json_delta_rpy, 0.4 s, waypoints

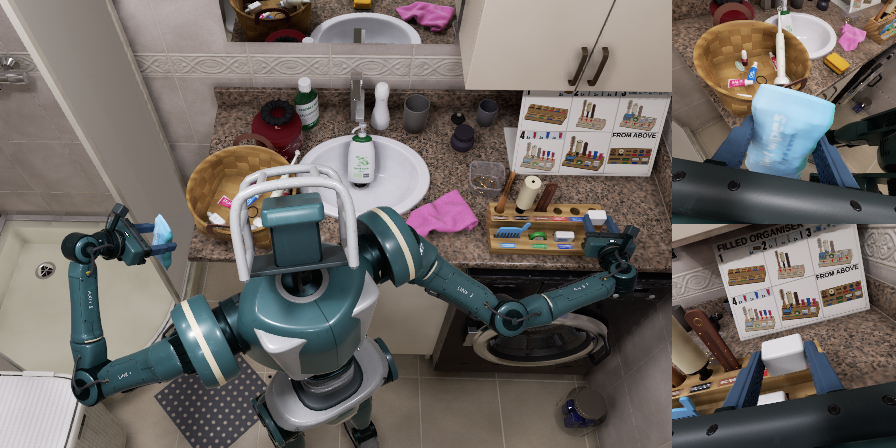R -62 -802 1036, 80 -53 -28, -55 -83 -1, 46. L 397 200 1131, 14 -77 -62, -98 -18 0, 61. Base. Camera -460 182 2327, 48 -25 -84, -49 -87 -2

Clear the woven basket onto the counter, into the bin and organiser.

{"right": {"position": {"x": -6.1, "y": -23.8, "z": -22.9}, "rotation": {"roll": 0.0, "pitch": 0.2, "yaw": -0.5}, "grip": 0.37}, "left": {"position": {"x": 0.0, "y": 0.1, "z": 0.1}, "grip": 0.54}}
